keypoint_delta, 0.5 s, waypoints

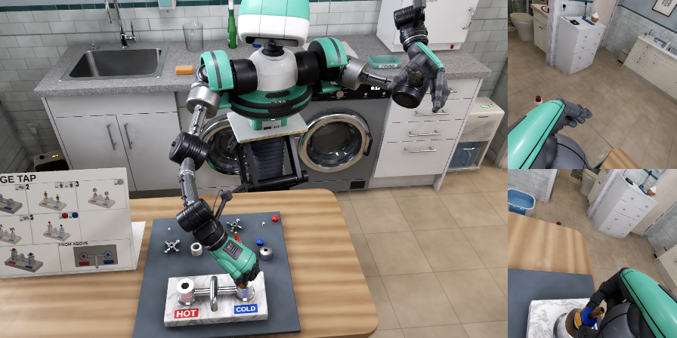R -29 801 570, 4 100 8, 88 0 -48, 11, tips 15 27 124, 17 61 125, 6 45 62, -10 43 56, -22 42 51. L 385 442 830, -50 63 -60, -84 -19 50, 96, tips 15 12 123, 21 -106 124, 4 -106 125, -13 -107 122, -28 -104 102. Base. Camera 923, -1 63 78, 100 1 0

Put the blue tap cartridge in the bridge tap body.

R500512499509499495490499506t502522493i502479492m500500500r500500500l500500500 L500500499 B500500500
